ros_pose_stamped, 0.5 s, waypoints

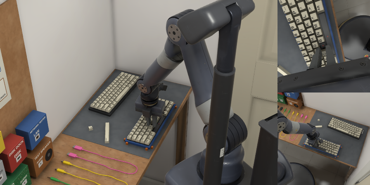R 435 34 45, 8 -12 -99, -83 -56 0, 14. Base. Camera -745 835 1252, 68 -43 -59, -54 -84 -2
pose: {position: {x: 0.4354, y: 0.0340, z: 0.0446}, orientation: {x: 0.880, y: -0.469, z: 0.061, w: 0.035}}
gripper: {position: 0.0141}
base: {forward: 0.0000, left: 0.0000, turn_left: 0.000}

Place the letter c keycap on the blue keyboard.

pose: {position: {x: 0.4355, y: 0.0340, z: 0.0422}, orientation: {x: 0.880, y: -0.469, z: 0.062, w: 0.033}}
gripper: {position: 0.0291}
base: {forward: 0.0001, left: 0.0000, turn_left: 0.000}
